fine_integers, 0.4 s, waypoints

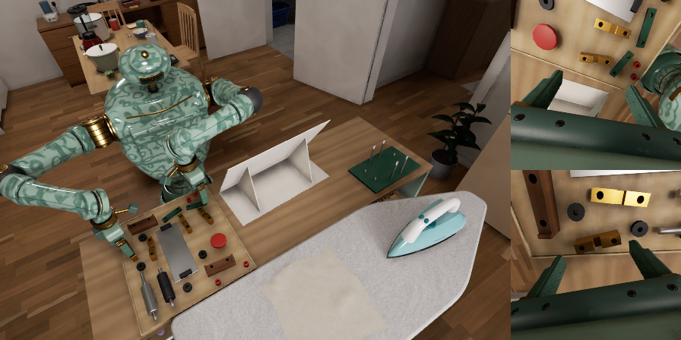R 473 -299 79, 0 0 -100, 98 18 0, 94. L 482 -21 169, 0 1 -100, -99 -17 0, 94. Base. Camera 1133 -114 889, -62 31 -72, 50 86 -6
47266,-29937,7916,-20069,-24164,-33,9400,48154,-2146,16869,-23950,20234,177,9400,0,0,0

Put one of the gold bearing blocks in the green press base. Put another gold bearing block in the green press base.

47239,-29921,7924,-20064,-24169,-29,9400,48173,-2136,8253,-24775,19230,206,9400,2,-6,1
